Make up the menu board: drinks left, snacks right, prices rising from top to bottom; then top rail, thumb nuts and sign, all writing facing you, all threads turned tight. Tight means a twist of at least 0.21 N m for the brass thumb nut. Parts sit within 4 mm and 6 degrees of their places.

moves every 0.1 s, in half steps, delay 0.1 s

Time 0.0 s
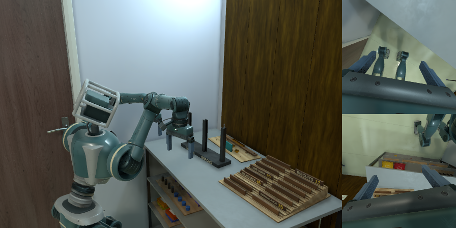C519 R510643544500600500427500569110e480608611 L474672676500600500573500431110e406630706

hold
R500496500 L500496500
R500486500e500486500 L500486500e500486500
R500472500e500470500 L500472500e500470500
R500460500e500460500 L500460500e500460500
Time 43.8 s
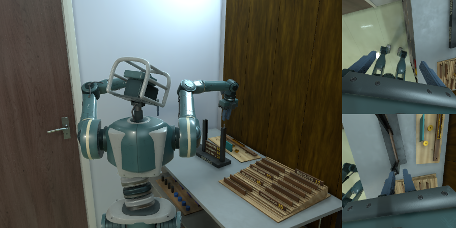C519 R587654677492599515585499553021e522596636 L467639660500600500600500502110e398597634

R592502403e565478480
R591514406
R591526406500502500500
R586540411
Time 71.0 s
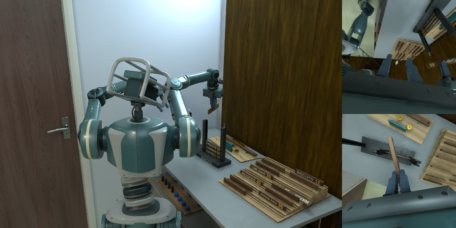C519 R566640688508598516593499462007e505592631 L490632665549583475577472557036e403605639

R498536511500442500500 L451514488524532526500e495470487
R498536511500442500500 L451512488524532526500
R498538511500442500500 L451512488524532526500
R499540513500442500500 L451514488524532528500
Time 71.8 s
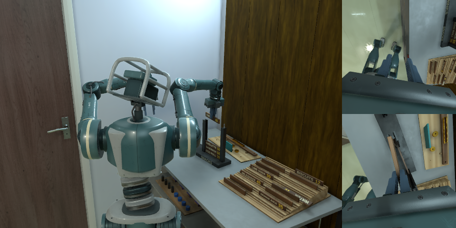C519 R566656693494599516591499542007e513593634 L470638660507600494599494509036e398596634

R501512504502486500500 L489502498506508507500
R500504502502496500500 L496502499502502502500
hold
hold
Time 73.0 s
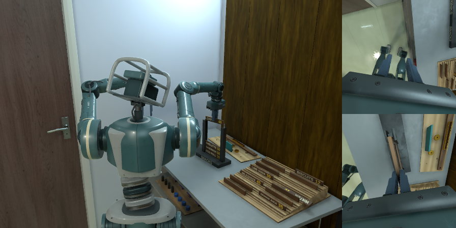C519 R570661695497600508584498554007e518599638 L467639659500600500600500501036e398595633

R495508507503500504500
R499510504509500506500
R500518500514500507500
R500532500509500504500
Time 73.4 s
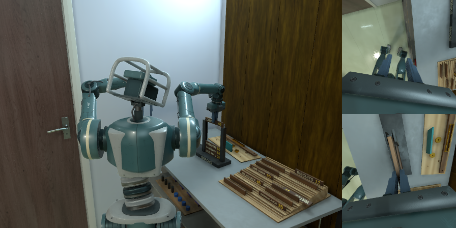C519 R569663696493599513584499554007e519599638 L467639659500600500600500501036e398595633

R500546498e503508504 L500500502
R500566498
R500578500
R500584500
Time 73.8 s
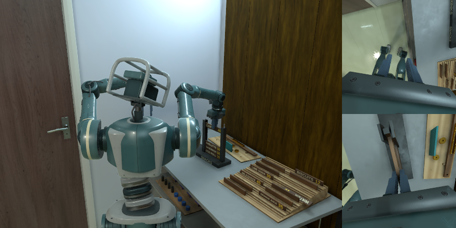C519 R569676696492599515584499554007e519601639 L467639660500600500600500502036e398595633

R502582500
R500572500
R500558500
R500538500e496530511
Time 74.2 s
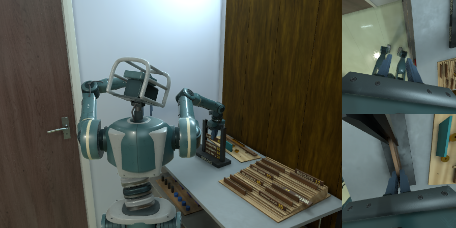C519 R569693696492599515584499554007e521609642 L467639660500600500600500501036e398595633

R500524500e494526509
R500510500e495512503
hold
hold
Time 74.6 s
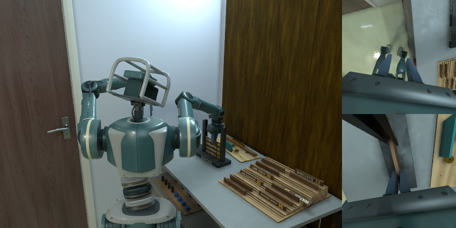C519 R569697696492599515584499554007e520614644 L467639660500600500600500501036e398595633

hold
R500500500500500500514
hold
hold
hold
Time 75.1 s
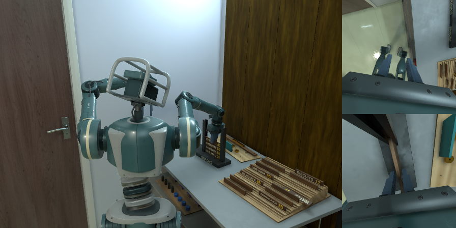C519 R569697696492599515584499554021e520614644 L467639660500600500600500501036e398595633

R500486500
R500460500
R498426500
R500394500
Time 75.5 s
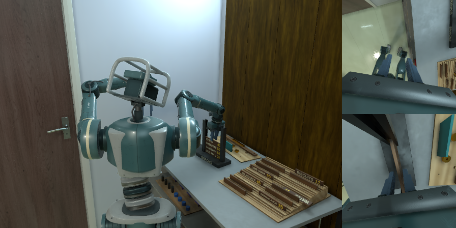C519 R569691696492599515584499554021e519612643 L467639660500600500600500501036e398595633

R500378500
R500368500
R517382484
R546410458
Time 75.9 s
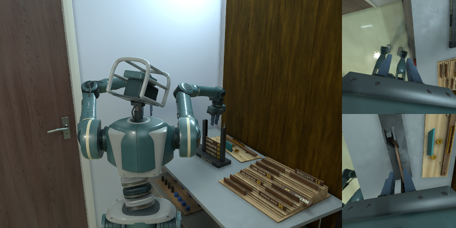C519 R570664695492599515584498554021e518600638 L467639660500600500600500501036e398595633

R575448436
R594478421500502502500
R602496412
R604500409
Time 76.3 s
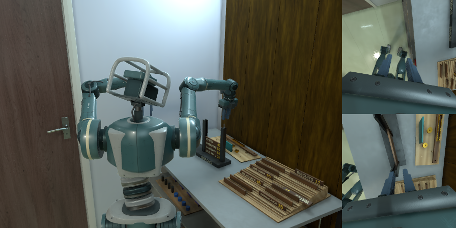C519 R590654677491598515585499553021e529591633 L467639660500600500600500501036e398595633

R603504413
R603514417
R603536426498502498500
R600560441
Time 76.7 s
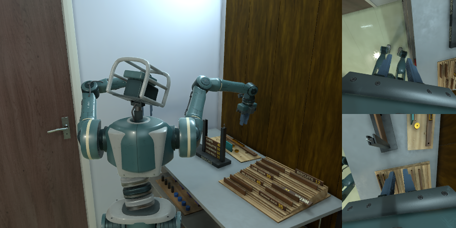C519 R610656661491598515585499553021e541590630 L467639660500600500600500501036e398595633

R595580454
R588592463
R587598466500502500500
R587598468
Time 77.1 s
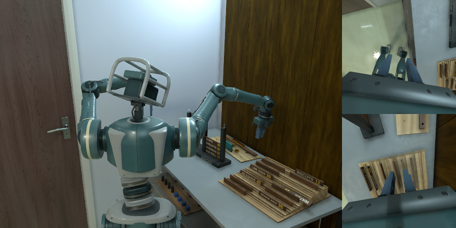C519 R630675650491599514585500553021e561600627 L467639660500600500600500501036e398595633

R580598471
R570600475
R550586484502502498500
R525568493
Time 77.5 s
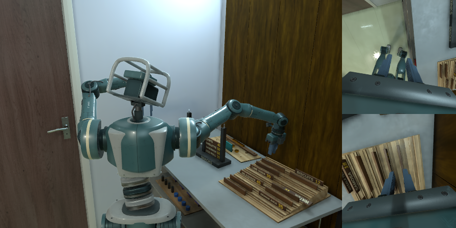C519 R647696644491599514585500552021e579619621 L467639660500600500600500501036e398595633

R506542501
R500518502
hold
hold
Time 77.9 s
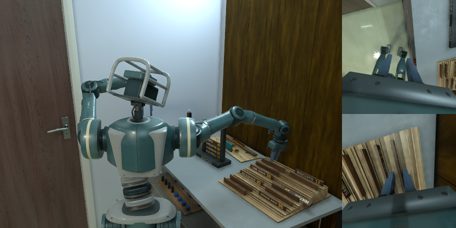C519 R649704643492599514586499552021e583628618 L467639660500600500600500501036e398595633

hold
R500520500
R500538500
R500542500
R500536500500500500479
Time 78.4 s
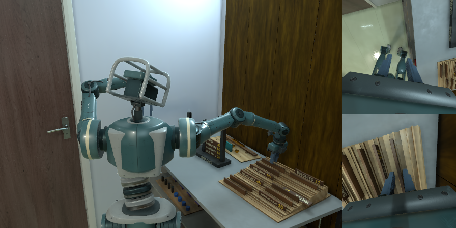C519 R649708643492599514586499552021e584630618 L467639660500600500600500501036e398595633

R500520500
hold
R500500500
R500496500
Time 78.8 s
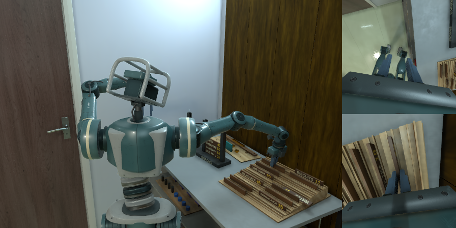C519 R649713644492599514586499552007e584634617 L467639660500600500600500501036e398595633

R498476498
R493452497
R480426494500504500500
R466408493500512500500
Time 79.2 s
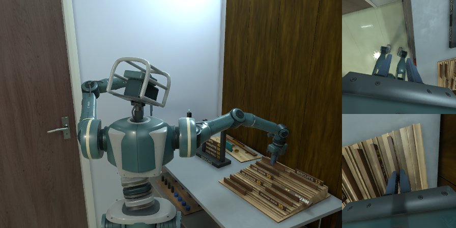C519 R648708643492599515586499552007e583629619 L467639660500600500600500501036e398595633

R452400506500542500500
R443398520498572502500e415406536
R439400529498586500500
R439404533498590500500
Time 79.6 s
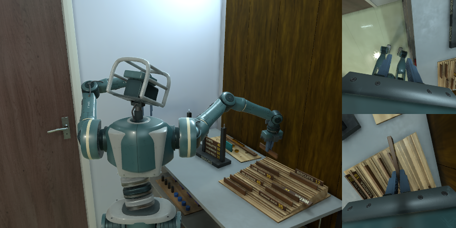C519 R638686644497599517597499523007e569608626 L467639660500600500600500501036e398595633

R438406535500592500500
R437408533500592502500
R439408531500592502500
R437412533500592500500
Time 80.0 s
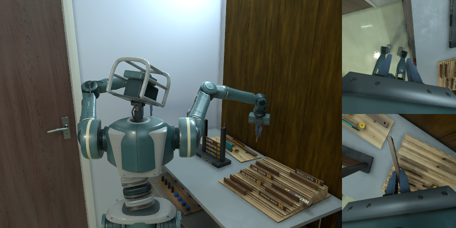C519 R625665652509598515589499454007e546598633 L467639660500600500600500501036e398595633

R434432544500590500500
R428454556500592502500
R424480567500592502500
R420496578500592500500
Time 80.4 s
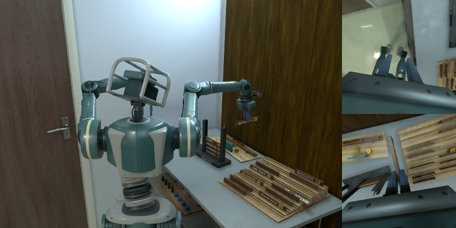C519 R608648663518598505530500405007e524602640 L467639660500600500600500501036e398595633

R420504580500592500500
R419506580500592502500
R417506581500592502500
R418506578502590500500
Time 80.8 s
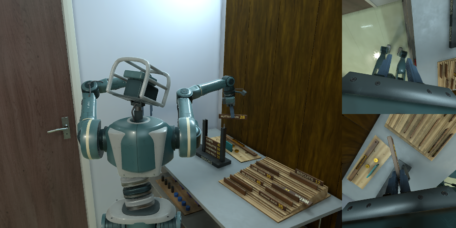C519 R592649679518598494470500405007e519610643 L467639660500600500600500501036e398595633

R425516573502582500500
R436526564502572502500
R461538539502546502500
R487546515502520502500
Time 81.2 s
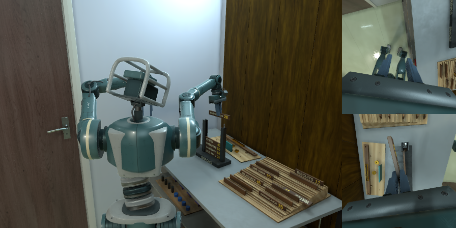C519 R574653696512598486418501442007e524617645 L467639660500600500600500501036e398595633

R498532502
hold
hold
hold
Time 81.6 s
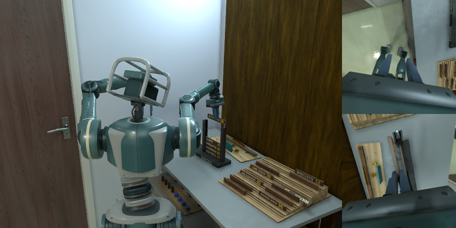C519 R573659697510598486416501446007e523619645 L467639660500600500600500501036e398595633

hold
hold
R502500502
hold
hold
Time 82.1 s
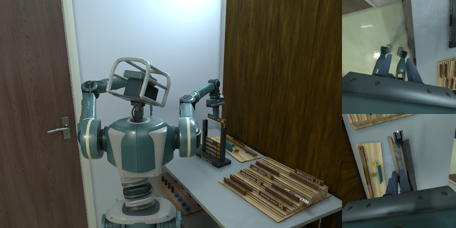C519 R574659697510598486416501446007e524619645 L467639660500600500600500501036e398595633

hold
R484500493507500505500
R471504488514500509500
R477512488
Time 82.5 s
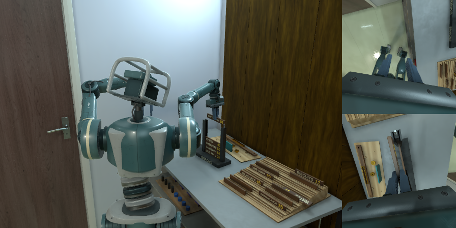C519 R571659696508599490416501446007e521618645 L467639660500600500600500501036e398595633

R493518495502500502500
R504516497498500500500
R503508495496500499500
R501510496493500493500
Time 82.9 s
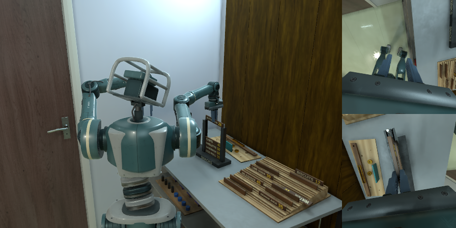C519 R570662695506599492416501446007e515619645 L467639660500600500600500501036e398595633

R500518498488500490500
R500536500
R500552502
R500570502
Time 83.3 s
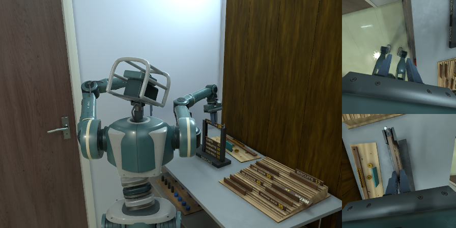C519 R570668695511598486416501446007e515622645 L467639660500600500600500501036e398595633

R498582502
R498578500
R500564500e496524501
R500546500
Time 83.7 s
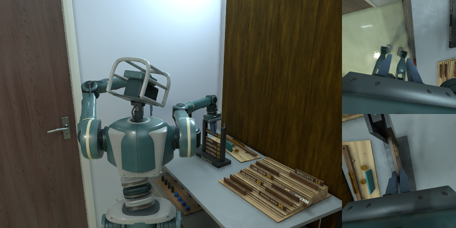C519 R570685695511598486416501446007e514631646 L467639660500600500600500501036e398595633

R500528500
R500512500
hold
hold
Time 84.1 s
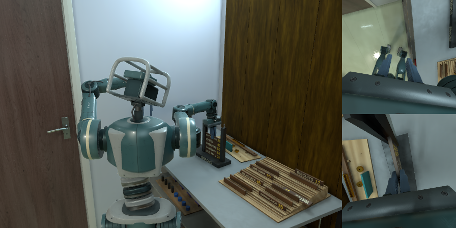C519 R570690695511598486416501446007e514633646 L467639660500600500600500501036e398595633

R500500500500500500514
hold
hold
hold
